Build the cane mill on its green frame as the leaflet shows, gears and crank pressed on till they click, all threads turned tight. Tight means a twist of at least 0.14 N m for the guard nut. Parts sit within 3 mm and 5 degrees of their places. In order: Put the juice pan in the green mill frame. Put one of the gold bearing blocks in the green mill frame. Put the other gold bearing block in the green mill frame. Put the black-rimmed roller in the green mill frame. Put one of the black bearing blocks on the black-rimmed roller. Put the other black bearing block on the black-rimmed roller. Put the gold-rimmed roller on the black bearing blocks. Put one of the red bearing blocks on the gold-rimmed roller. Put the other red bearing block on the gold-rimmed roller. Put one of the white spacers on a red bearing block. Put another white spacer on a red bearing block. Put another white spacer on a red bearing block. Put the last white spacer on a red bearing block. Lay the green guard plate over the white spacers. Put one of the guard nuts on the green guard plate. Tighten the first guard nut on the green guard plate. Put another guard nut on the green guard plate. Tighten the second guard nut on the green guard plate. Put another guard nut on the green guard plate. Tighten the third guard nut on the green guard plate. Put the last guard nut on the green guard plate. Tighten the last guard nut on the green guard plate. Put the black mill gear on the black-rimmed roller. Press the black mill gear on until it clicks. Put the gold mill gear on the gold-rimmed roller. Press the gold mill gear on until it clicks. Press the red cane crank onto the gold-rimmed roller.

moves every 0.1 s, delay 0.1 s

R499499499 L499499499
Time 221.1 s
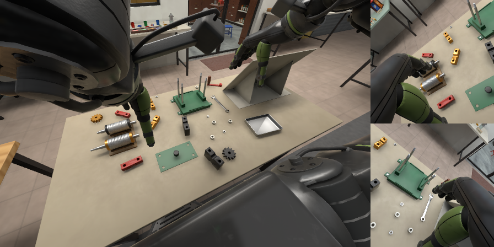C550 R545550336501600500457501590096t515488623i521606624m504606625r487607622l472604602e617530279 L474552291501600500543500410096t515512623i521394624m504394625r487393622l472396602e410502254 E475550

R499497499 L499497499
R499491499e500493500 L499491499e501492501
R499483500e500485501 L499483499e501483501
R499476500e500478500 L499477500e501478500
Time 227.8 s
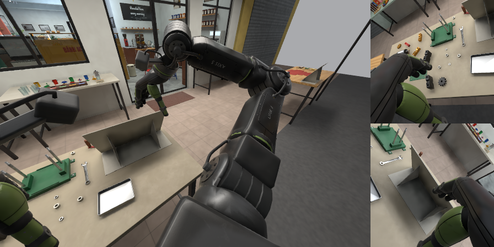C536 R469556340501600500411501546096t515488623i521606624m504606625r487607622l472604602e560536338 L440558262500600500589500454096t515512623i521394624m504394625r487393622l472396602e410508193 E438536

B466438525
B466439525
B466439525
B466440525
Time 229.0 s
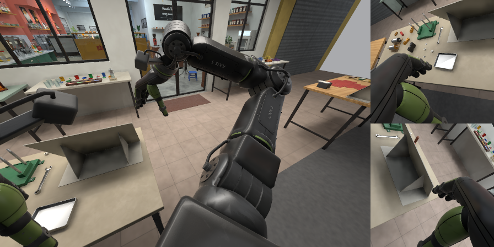C536 R469556340501600500411501546096t515488623i521606624m504606625r487607622l472604602e560535338 L440558261500600500589500454096t515512623i521394624m504394625r487393622l472396602e411508193 E438536

B474454519
B475456518
B476459517
B478461516
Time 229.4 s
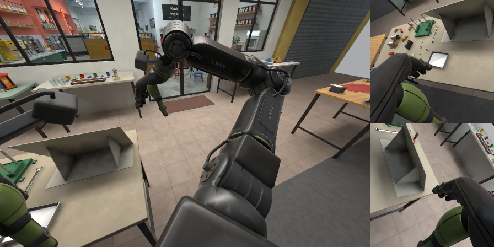C536 R469556340501600500411501546096t515488623i521606624m504606625r487607622l472604602e560535338 L440558261500600500589500454096t515512623i521394624m504394625r487393622l472396602e410508193 E438536

B479463515
B480466514
B482469513
B484471512
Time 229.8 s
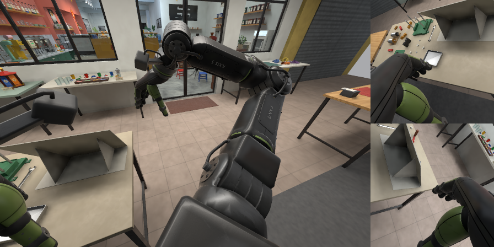C536 R469556339501600500411501546096t515488623i521606624m504606625r487607622l472604602e560535337 L440558261500600500589500454096t515512623i521394624m504394625r487393622l472396602e410508193 E438536

B485474511
B486476510
B488480508
B490483507
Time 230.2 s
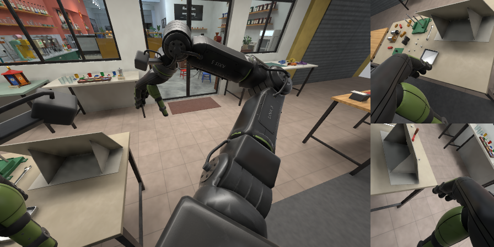C536 R469556339501600500411501546096t515488623i521606624m504606625r487607622l472604602e560535337 L440558261500600500589500454096t515512623i521394624m504394625r487393622l472396602e410508193 E438536

B492486506
B494489505
B495491503
B496494502
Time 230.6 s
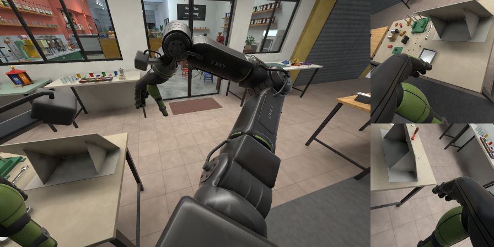C536 R469556339501600500411501546096t515488623i521606624m504606625r487607622l472604602e560535337 L440558261500600500589500454096t515512623i521394624m504394625r487393622l472396602e410508193 E438536

hold
B500499501
B501497502
B501494503
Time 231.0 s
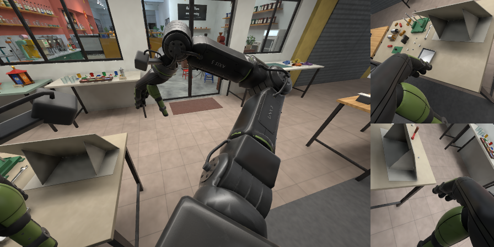C536 R469556339501600500411501546096t515488623i521606624m504606625r487607622l472604602e560535338 L440558261500600500589500454096t515512623i521394624m504394625r487393622l472396602e410508193 E438536

B501491505
B501488507
B501485508
B502482509
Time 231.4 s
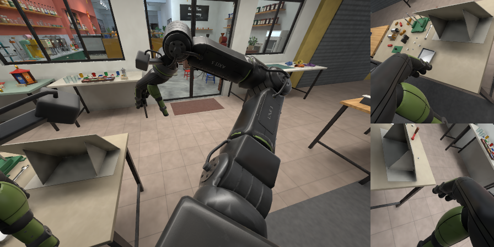C536 R470556340501600500411501546096t515488623i521606624m504606625r487607622l472604602e561536338 L440558262500600500589500454096t515512623i521394624m504394625r487393622l472396602e411508194 E438536

B502480511
B503478512
B503476513
B503473515
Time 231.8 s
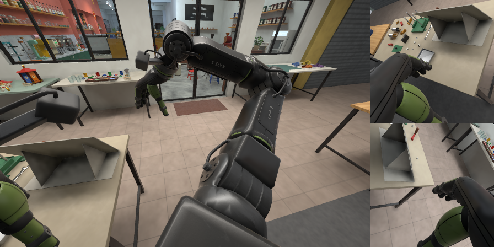C536 R469556340501600500411501546096t515488623i521606624m504606625r487607622l472604602e561536338 L440558262500600500589500454096t515512623i521394624m504394625r487393622l472396602e411508194 E438536

B503470517
B504467518
B504465519
B504463520
